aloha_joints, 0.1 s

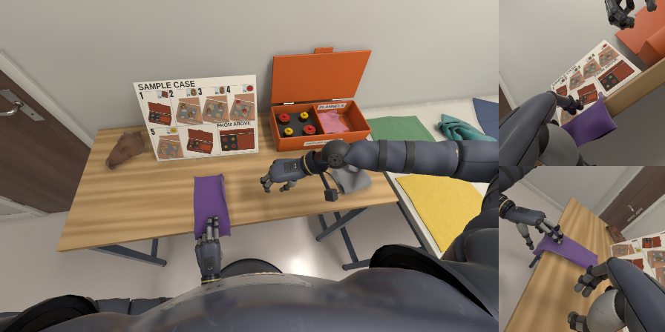R joints 63 63 -98 119 88 -28 -36, 375 -131 953, 3 14 -99, 17 97 14, 28, tips 15 25 124, 23 68 125, 6 69 125, -10 40 66, -22 39 60. L joints 7 27 -99 86 -85 -96 121, 298 85 825, 82 0 -57, -57 1 -82, 96, tips 15 9 124, 24 -102 125, 6 -103 125, -10 -40 66, -21 -39 59. Torso joints 829. Base. Head -8 58. Camera 118 -10 1526, 52 -7 -85, -14 -99 0
[0.126, 0.464, -1.730, 1.508, -1.485, -1.681, 2.104, 1.00, 0.015, 0.009, 0.124, 0.024, -0.102, 0.125, 0.006, -0.103, 0.125, -0.010, -0.040, 0.066, -0.021, -0.039, 0.059, 1.100, 1.093, -1.710, 2.083, 1.537, -0.487, -0.622, 0.30, 0.015, 0.025, 0.124, 0.023, 0.068, 0.125, 0.006, 0.069, 0.125, -0.010, 0.040, 0.066, -0.022, 0.039, 0.060, 0.829, 0.000, 0.000, 0.000, -0.139, 1.013]

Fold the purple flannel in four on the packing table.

[0.126, 0.455, -1.726, 1.477, -1.480, -1.674, 2.126, 1.00, 0.015, 0.009, 0.124, 0.024, -0.102, 0.125, 0.007, -0.104, 0.125, -0.010, -0.040, 0.065, -0.021, -0.039, 0.059, 1.100, 1.093, -1.710, 2.083, 1.536, -0.487, -0.622, 0.29, 0.015, 0.024, 0.124, 0.023, 0.068, 0.125, 0.006, 0.069, 0.125, -0.010, 0.040, 0.066, -0.022, 0.039, 0.060, 0.829, 0.000, 0.000, 0.000, -0.139, 1.012]
